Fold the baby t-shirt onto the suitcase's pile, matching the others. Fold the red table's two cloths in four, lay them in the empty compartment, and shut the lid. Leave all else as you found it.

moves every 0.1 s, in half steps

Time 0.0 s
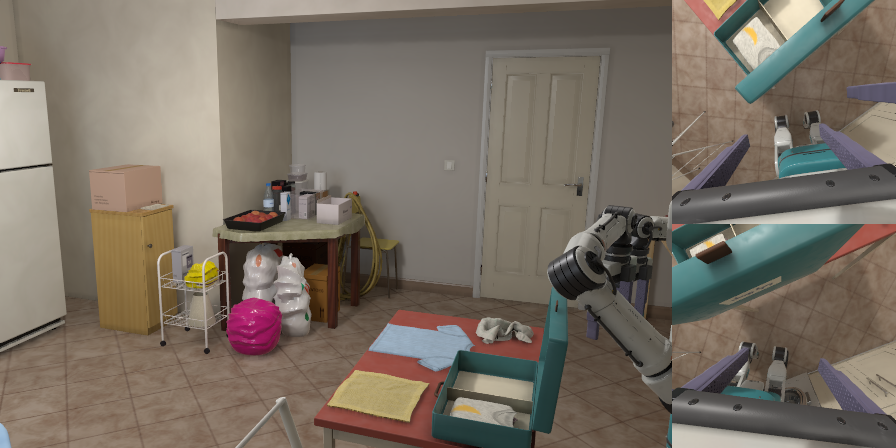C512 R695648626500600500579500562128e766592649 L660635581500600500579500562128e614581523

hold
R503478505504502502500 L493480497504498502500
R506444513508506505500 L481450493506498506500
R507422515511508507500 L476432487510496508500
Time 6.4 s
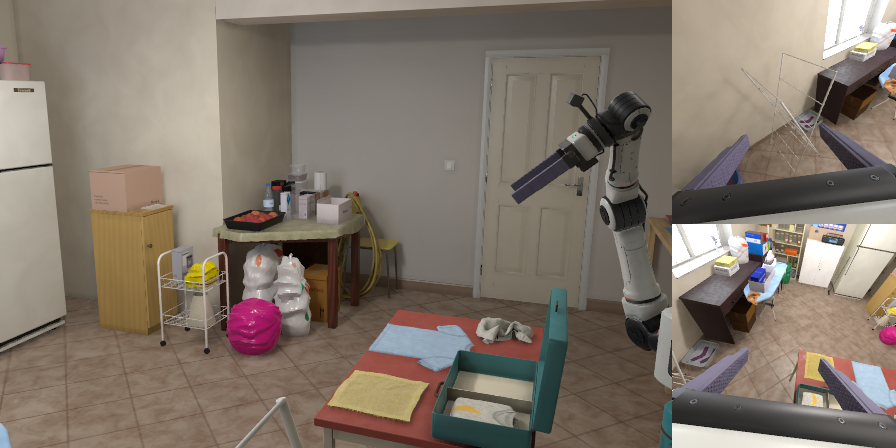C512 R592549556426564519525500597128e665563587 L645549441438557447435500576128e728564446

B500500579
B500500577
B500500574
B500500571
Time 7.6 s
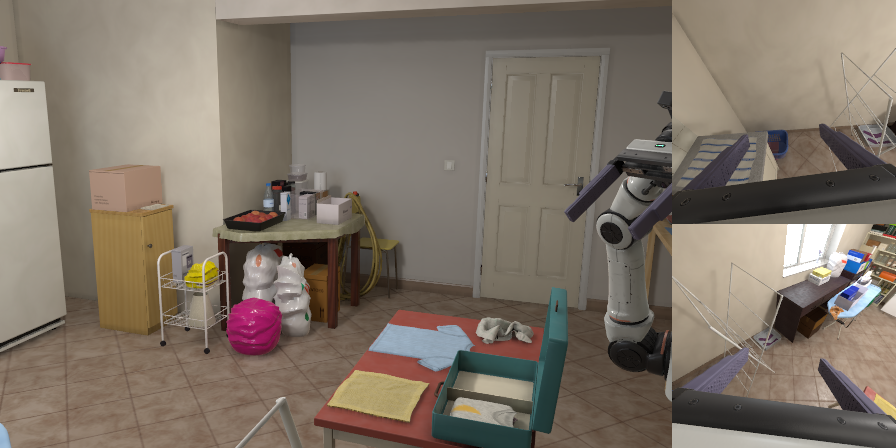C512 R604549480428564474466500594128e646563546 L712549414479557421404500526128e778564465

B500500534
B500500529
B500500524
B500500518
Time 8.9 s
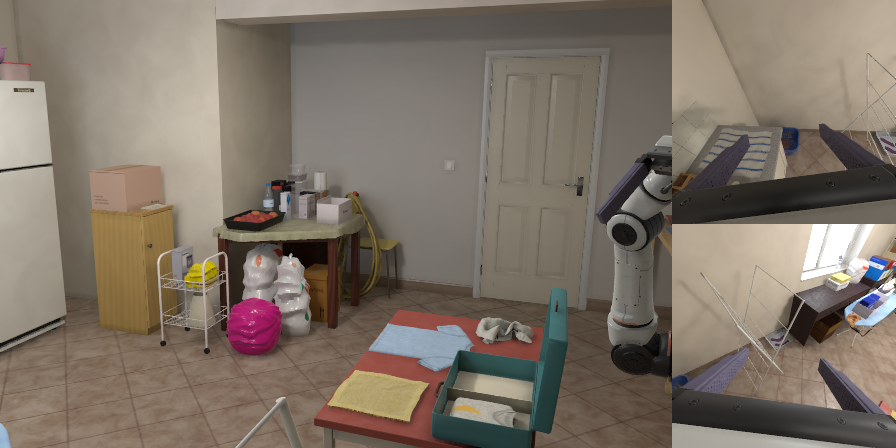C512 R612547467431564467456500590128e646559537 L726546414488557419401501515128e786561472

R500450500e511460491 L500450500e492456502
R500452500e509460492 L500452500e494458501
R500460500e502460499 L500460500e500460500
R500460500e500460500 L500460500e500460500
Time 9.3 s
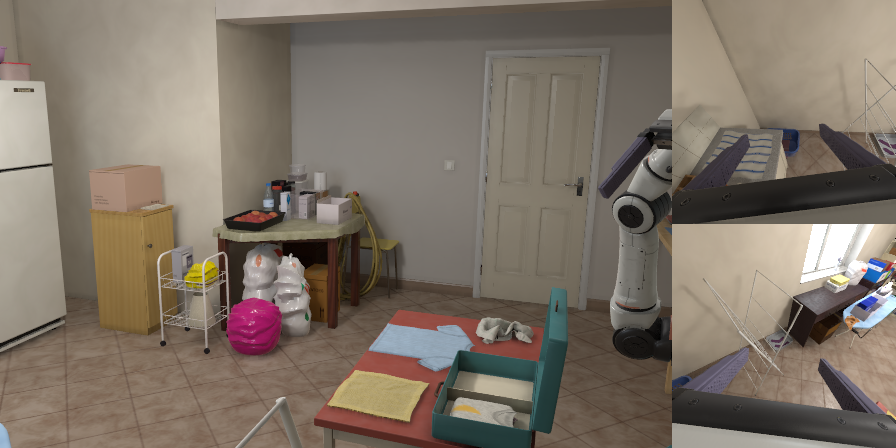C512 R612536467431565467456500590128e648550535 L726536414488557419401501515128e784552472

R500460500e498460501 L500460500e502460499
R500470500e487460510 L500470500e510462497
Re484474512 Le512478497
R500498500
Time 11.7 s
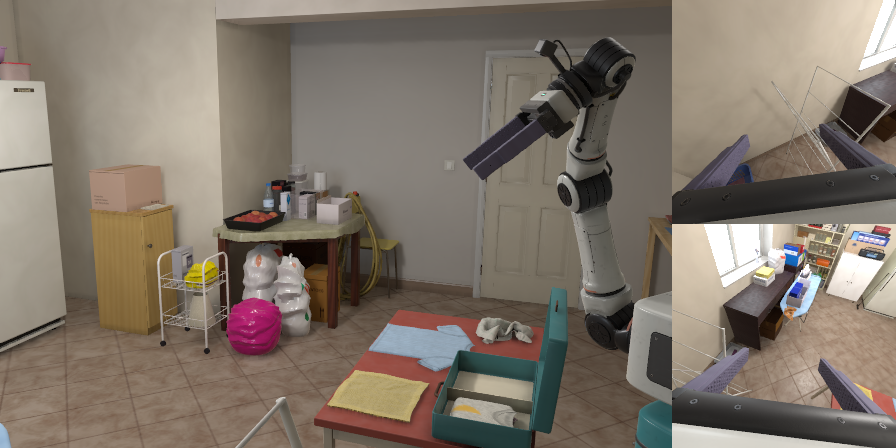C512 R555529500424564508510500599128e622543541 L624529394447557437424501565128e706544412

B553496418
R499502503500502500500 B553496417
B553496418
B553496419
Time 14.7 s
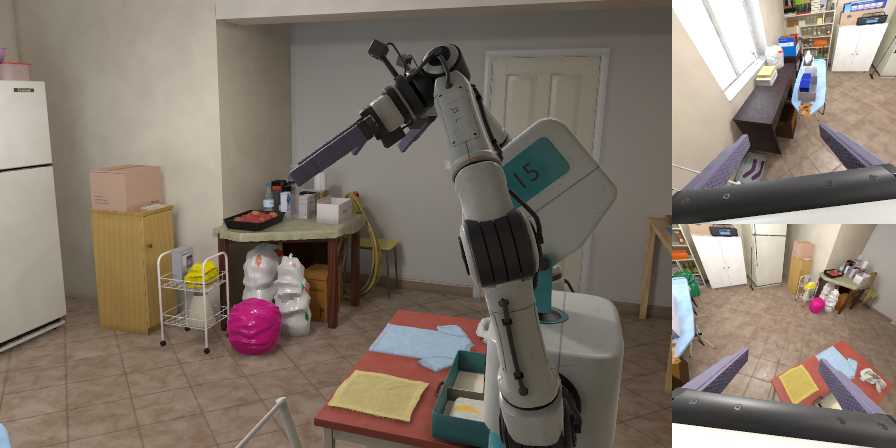C512 R523529599459564565585500553128e597543572 L483528479418557503504501600128e547544426

B510500500
B518500501
B524500501
B531500501
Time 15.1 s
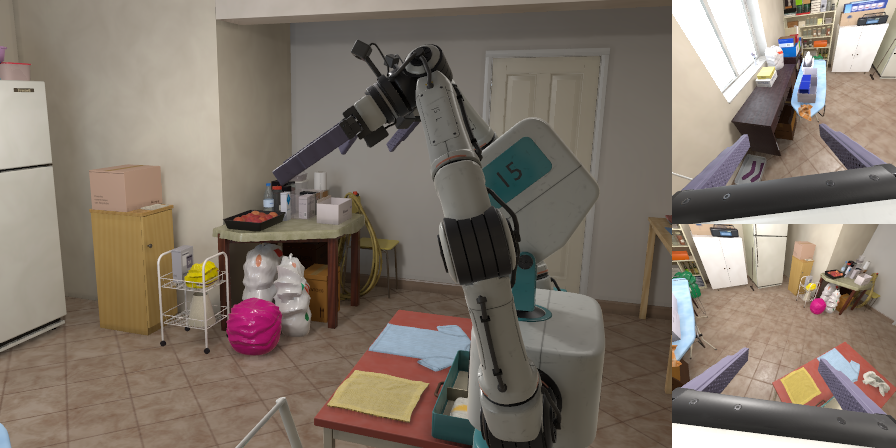C512 R515529602459564565584500554128e590543575 L475528482418557503504501600128e541544429

B537500501
B543500501
B547500501
B552500501
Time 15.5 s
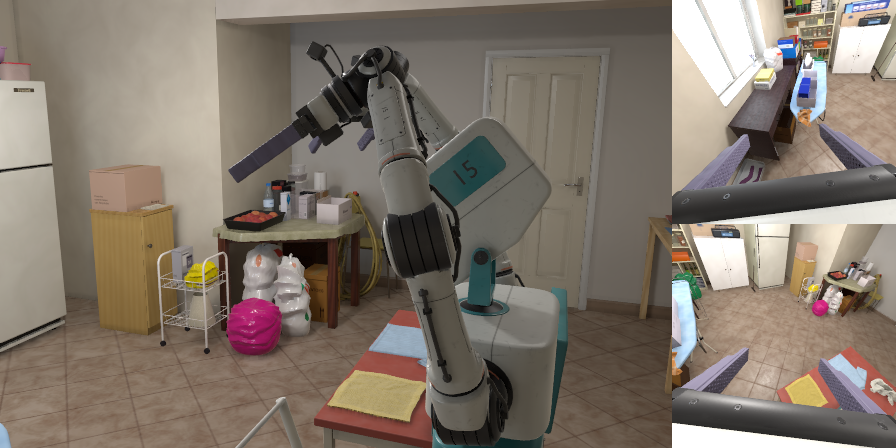C512 R497529609459564564584500554128e573543582 L457528489418557503503501600128e524544436

B557500502
B561500502
B564500502
B567500502
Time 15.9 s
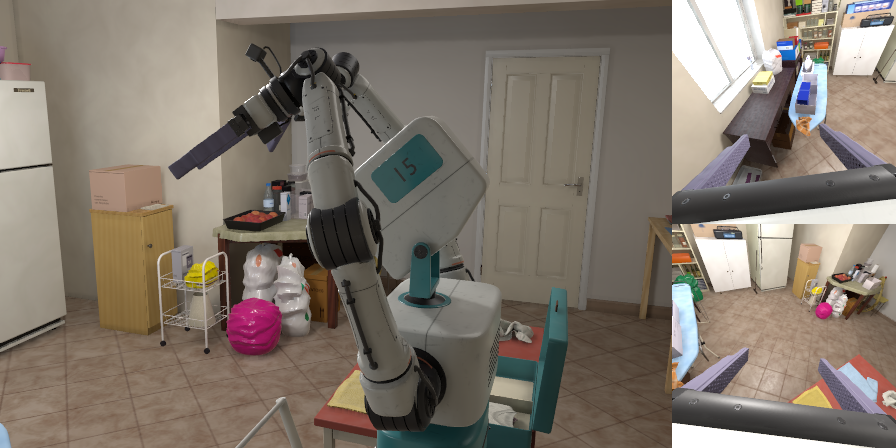C512 R470529619458564564584500554128e548543592 L432528499418557502503501600128e500544446

B569500502
B570500502
B570501502
B571501502
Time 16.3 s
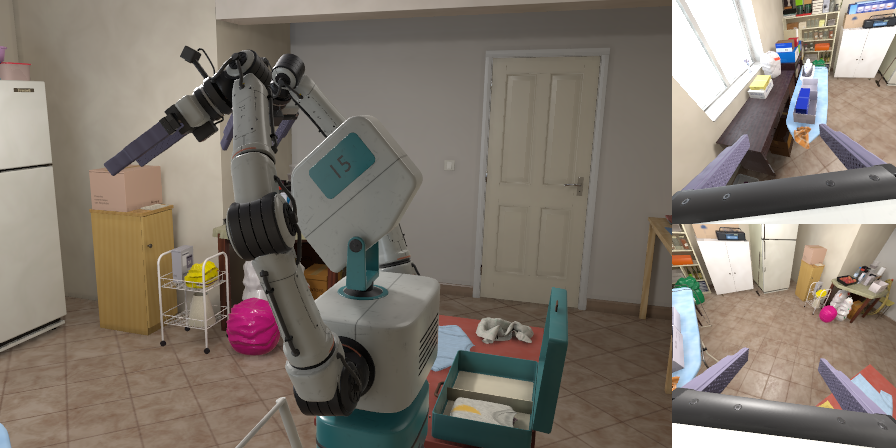C512 R441529630458564564584500555128e518543603 L403529510418557501502501600128e471544457

B570500502
B569500502
B567500502
B564500502
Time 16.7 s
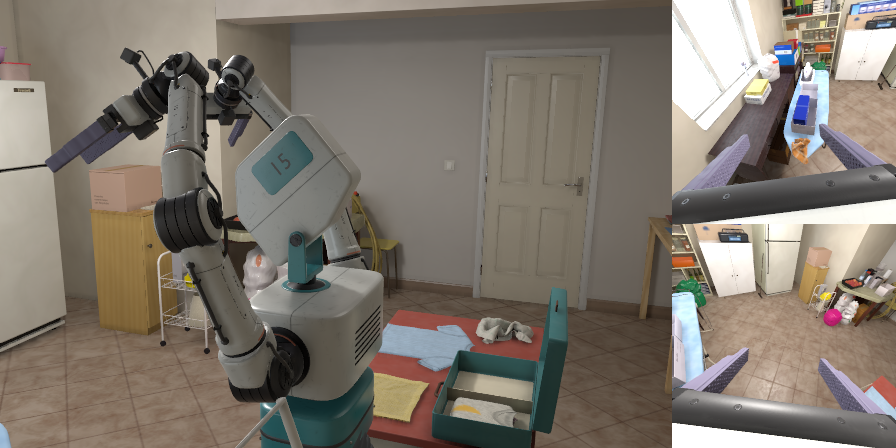C512 R412529641458565564583500555128e489543615 L374529520418557501502501600128e443544468

B561500502
B557500502
B553500501
B548500501
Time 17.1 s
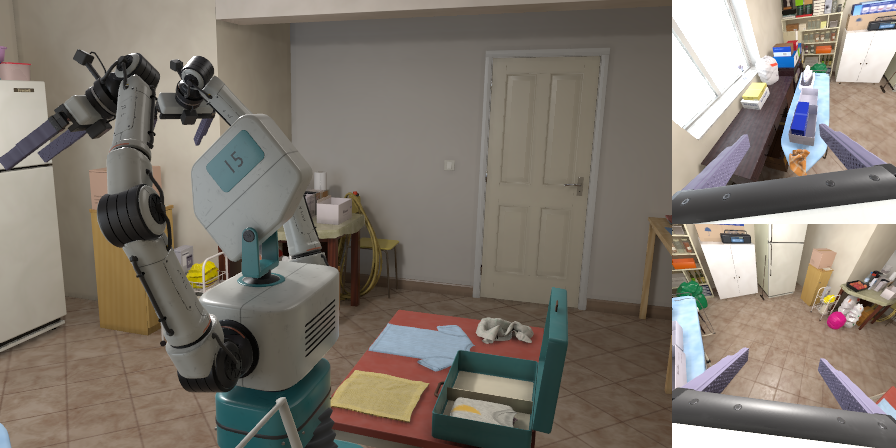C512 R388529650457565563583500556128e465543624 L351529529418557501501501600128e419544477

B543500501
B537500501
B531500501
B525500501
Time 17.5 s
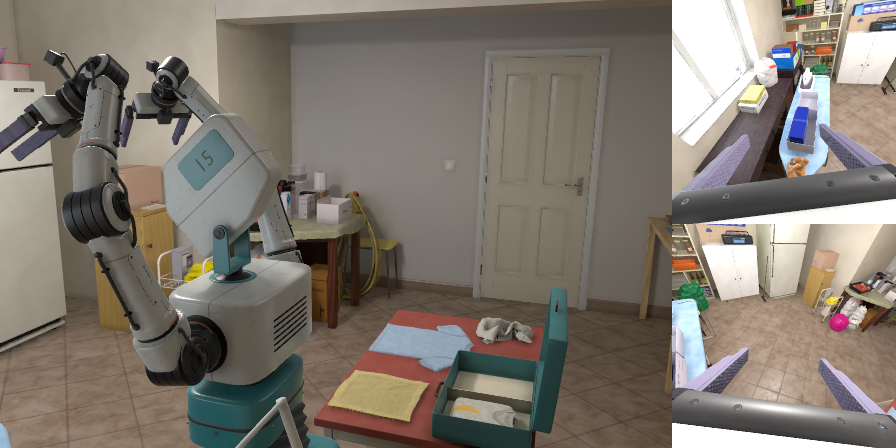C512 R373529655457565563583500556128e449543630 L336529534418558500501501600128e404544483

B519500501
B512500500
hold
B502500497
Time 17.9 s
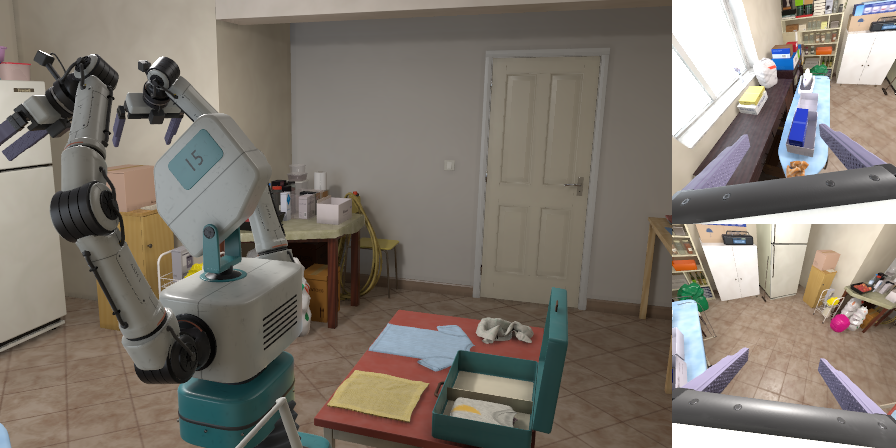C512 R369529656457565563583500556128e443543632 L332529536418558500501501600128e398544485

B506500492
B512500485
B517500477
B522499471
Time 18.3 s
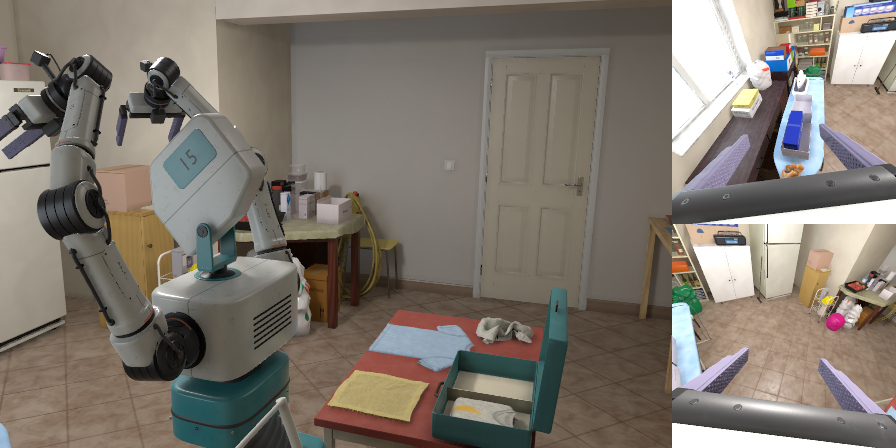C512 R369529663461564566586500551128e442543634 L326529544418557505506501600128e391544489

R501500502 B527499465
R502500503 B531499459
L498500504 B535499453
B539498448
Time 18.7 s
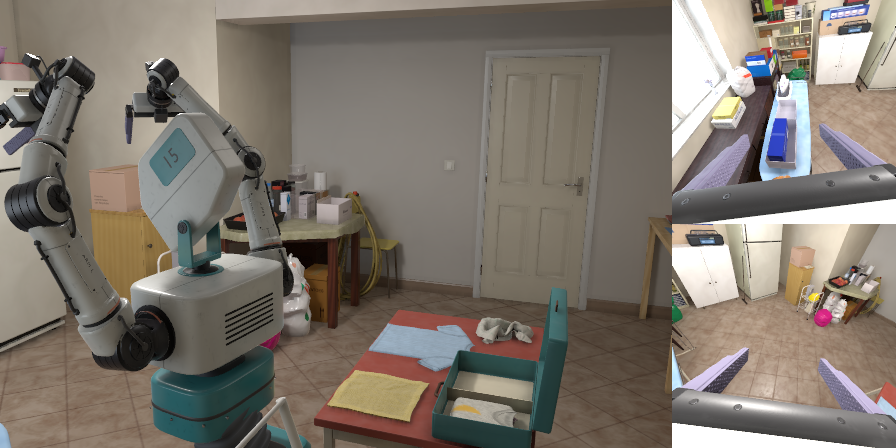C512 R371529677468564570591500542128e440543641 L315528563419557514518500598128e371544503

B543498443
B546497438
L499502503 B549497433
R501502502 B552496429
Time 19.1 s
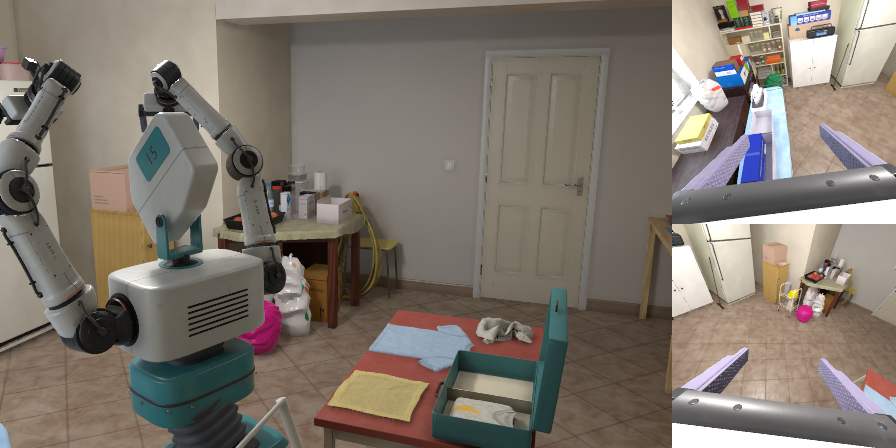C512 R378529702484564575598500521128e438543651 L299529604424557531538501592128e344544528

B554496426
B556496424
B558496422
B560496420
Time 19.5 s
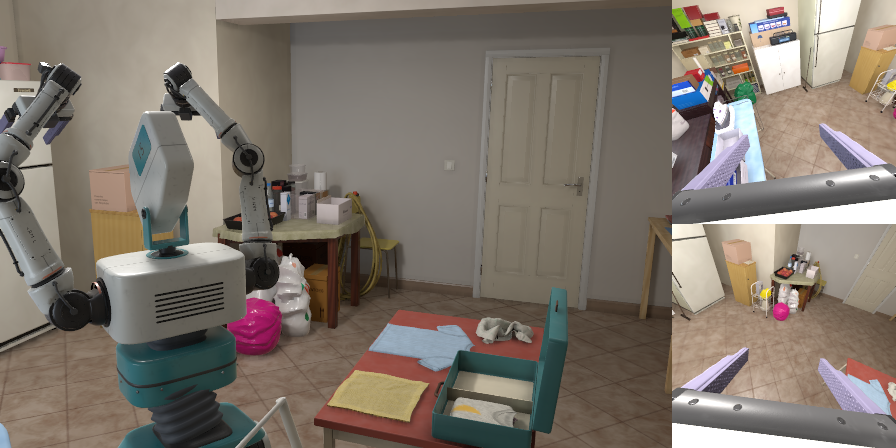C512 R393529728502564576600500497128e439543663 L292529651434557548559501581128e319544566

R501500502 B561496418
B561495417
R503500501 B561495417
B561495418
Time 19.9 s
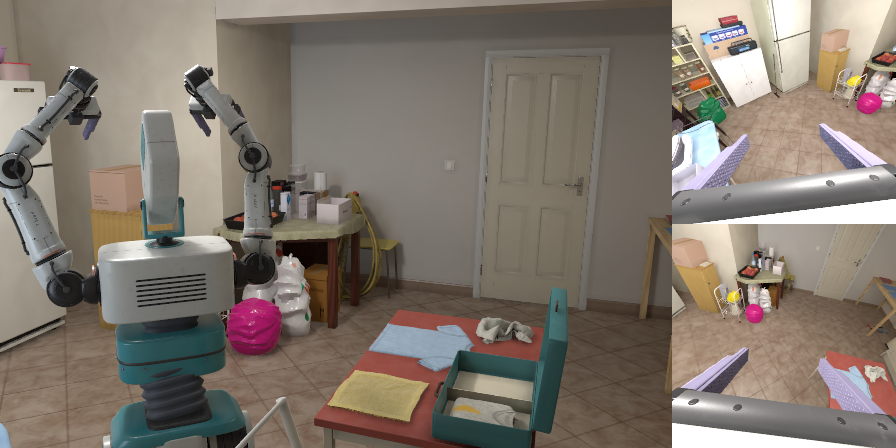C512 R415529751522564573596500472128e442543677 L298529703448558563578501563128e302544613

L503498501 B560495419
B559496420
B558496422
B556496424
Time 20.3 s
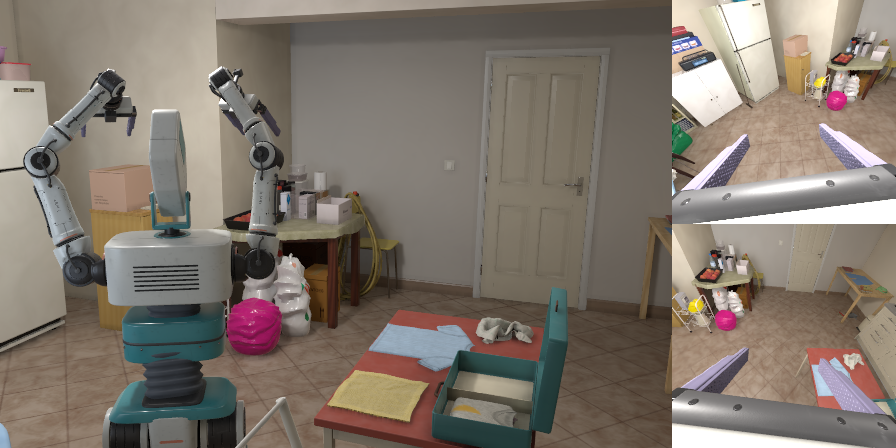C512 R440529767539564566586500449128e449543688 L315529749465558574591501542128e298544662

B554496428
B551497431
B548497435
B544498440
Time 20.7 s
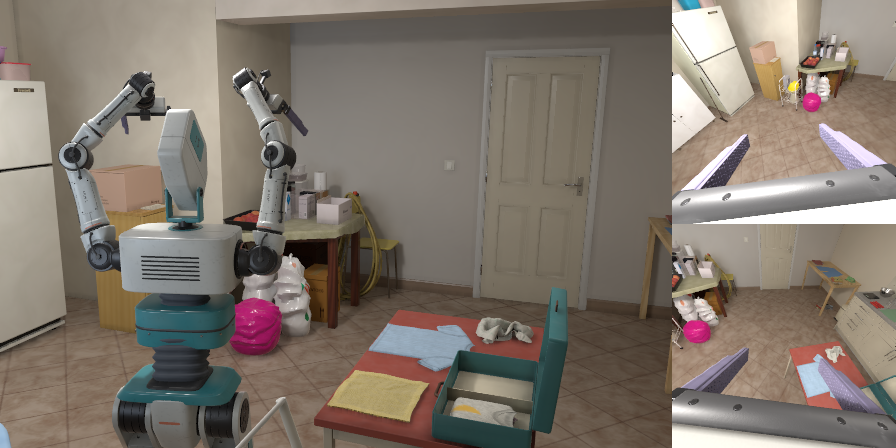C512 R465529776552565556574500432128e457543697 L339529784481558580598501522128e303544703

B541498445
L498500497 B537498450
B533498455
R499500498 B529499461
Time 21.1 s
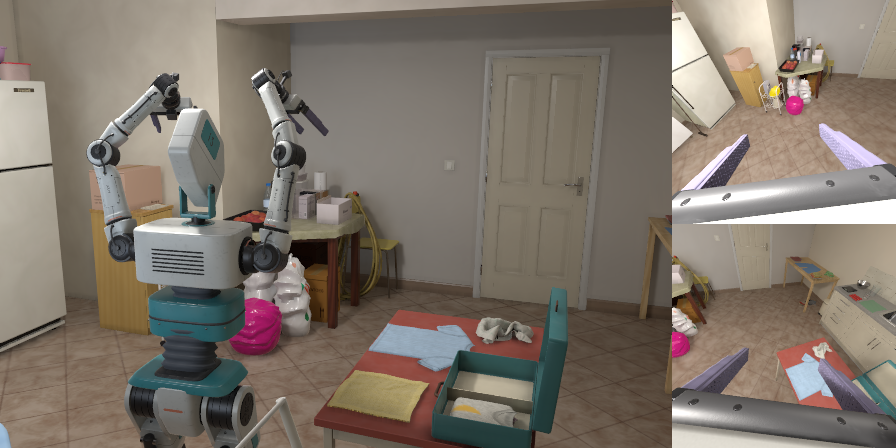C512 R483529778559565548563500422128e464543702 L360529805494558582600501507128e313544733

B525500467
B520500473
R497498499 B514500480
L498498497 B509500487
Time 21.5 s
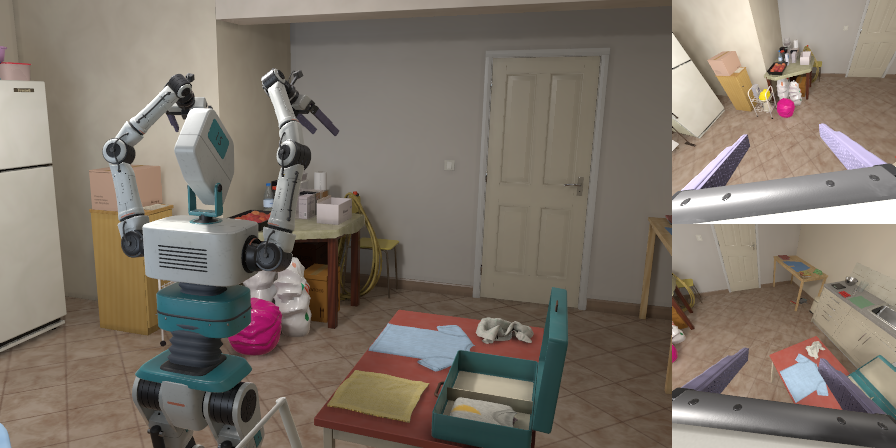C512 R492529779563565543557500418128e468543704 L371529815500558582600501500128e320544748

R497498499 B505500494
R497500499
hold
hold
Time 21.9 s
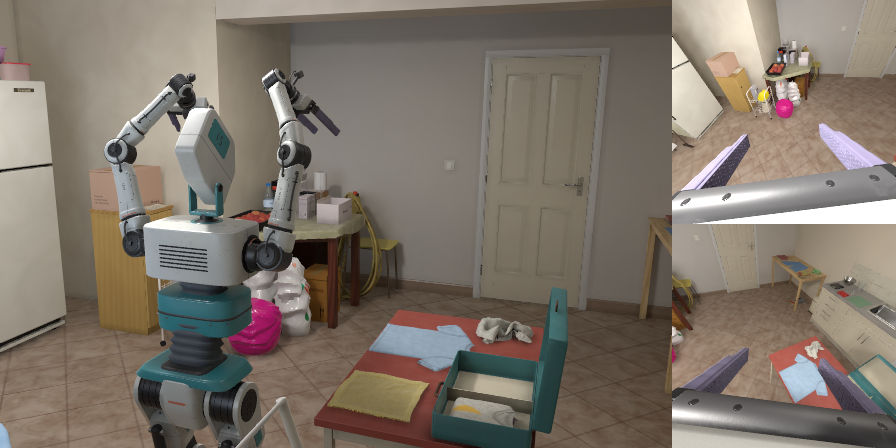C512 R493529779563564543556500417128e468543705 L372529815500557582600501499128e321544750

hold
hold
hold
hold
hold
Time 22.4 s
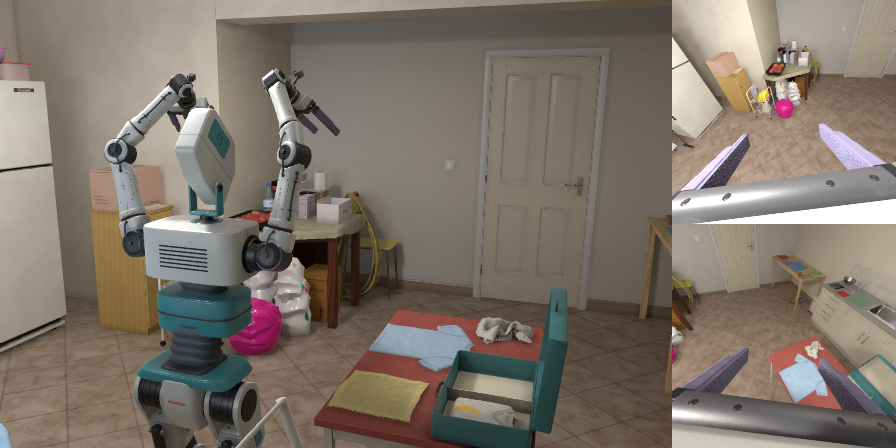C512 R493529779563564543556500417128e468543705 L372528815500557582600501499128e321544750

B503500500
B509500500
B518500500
B528500499
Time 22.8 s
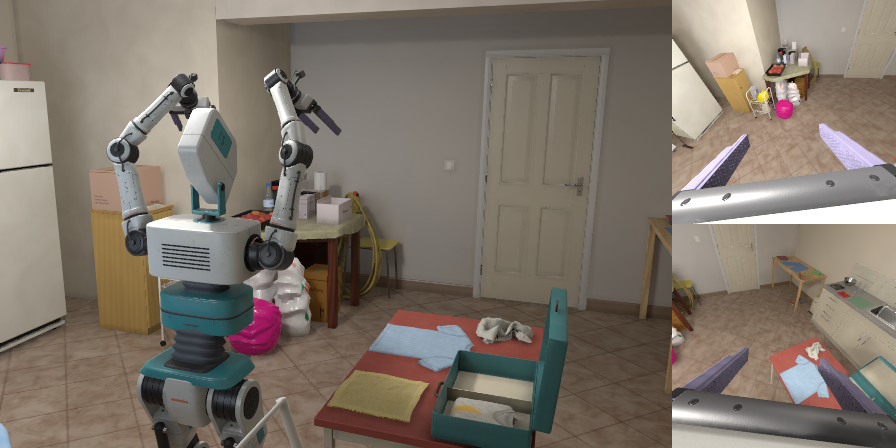C512 R494529783563564543556500417128e470543708 L374528820501557582600500499128e322544753

B538500499
B545500499
B551500499
B557500499
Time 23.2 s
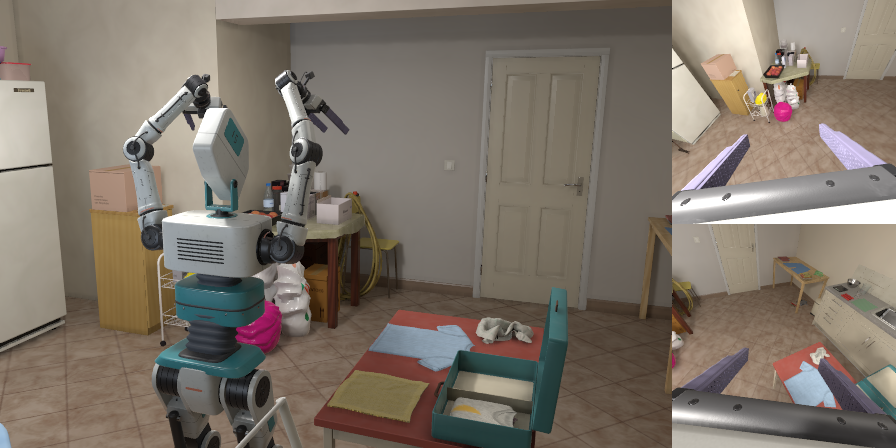C512 R502529803563564543556500417128e477543726 L382528840501557582600501499128e329544771

B562500498
B565500498
B566500499
B567500499
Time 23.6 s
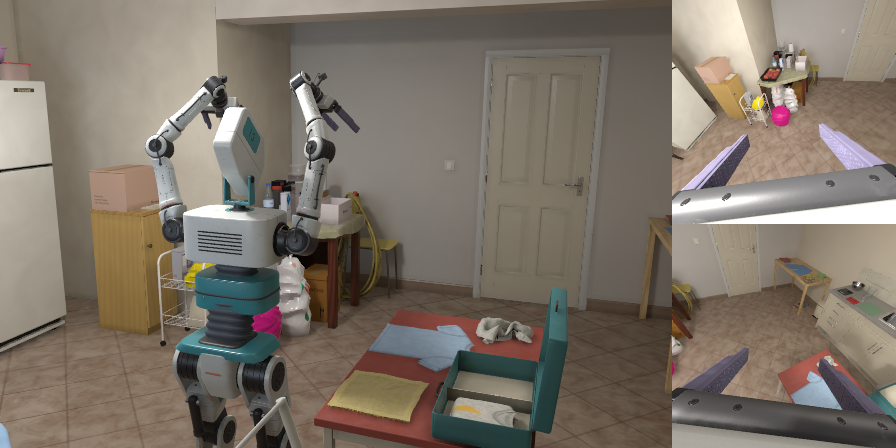C512 R513529830564564542555500417128e487543752 L393529867501557582600501498128e340544798

B567500498
B565500498
B561500499
B557500499
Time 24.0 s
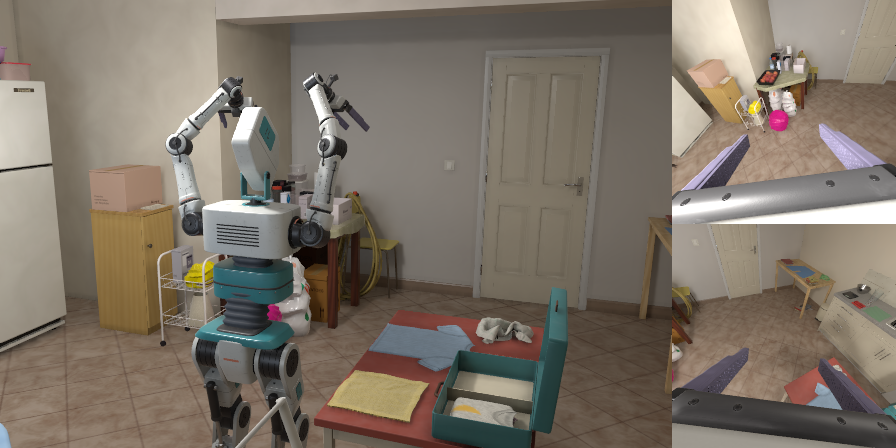C512 R524529856564565542555500416128e498543779 L404529894501558582600501498128e351544826

B552499499
B545499499
B537500499
B529501499
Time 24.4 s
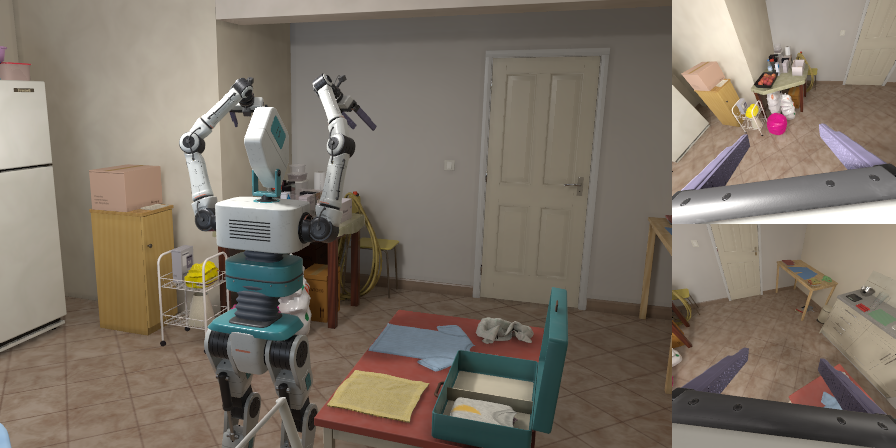C512 R531529872564565542555500416128e505543798 L411529910502558582600501498128e359544845

B520500499
B511500500
B504500499
B501500495
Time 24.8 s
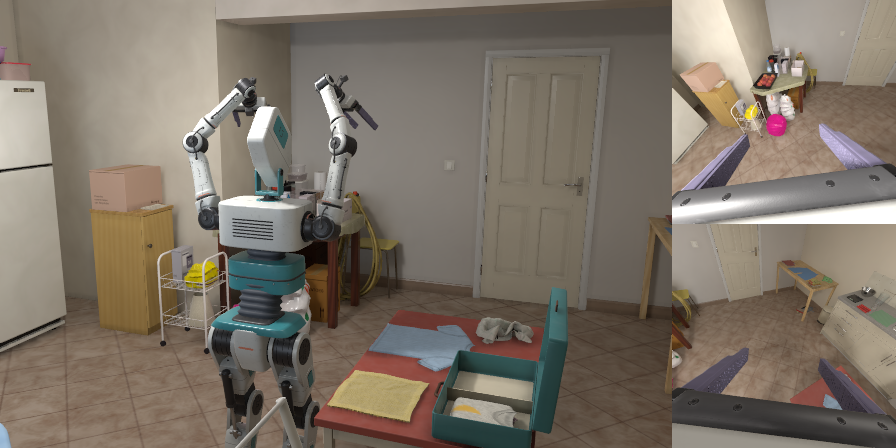C512 R533529877564565541554500416128e507543803 L413529915502557582600501497128e361544851

B502500488
B505500480
B507500473
R503502501 B509500468
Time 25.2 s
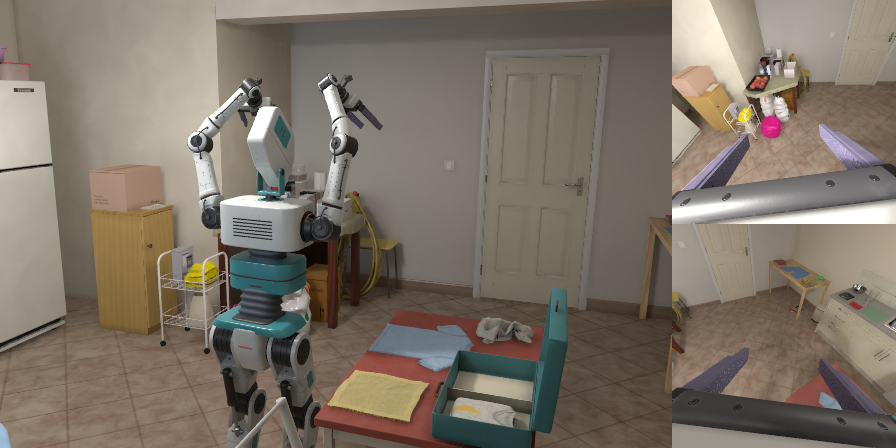C512 R538529873566564538550500413128e508543800 L420528918507557582600501492128e365544856

L502500499 B510499462
B511499455
R502500499 B512499449
L503500501 B514500444
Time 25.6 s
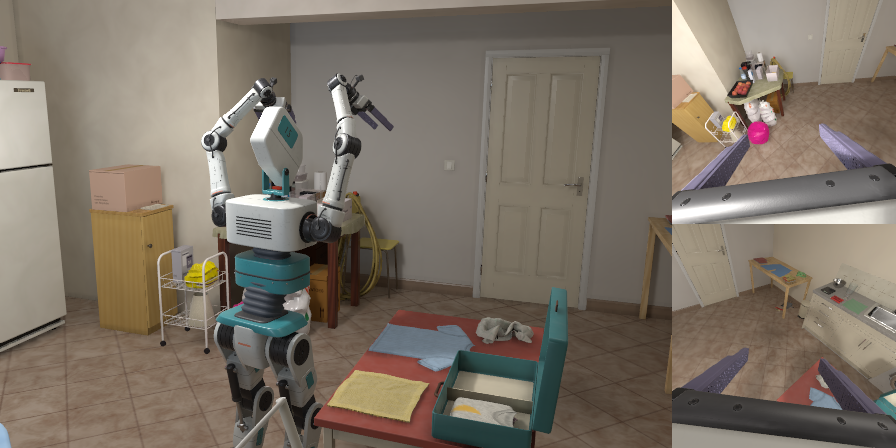C512 R552529859571564527536500407128e511543794 L443528923519557580597501476128e376544869

B515500440
B516499436
R502500499 B517499431
B518499427
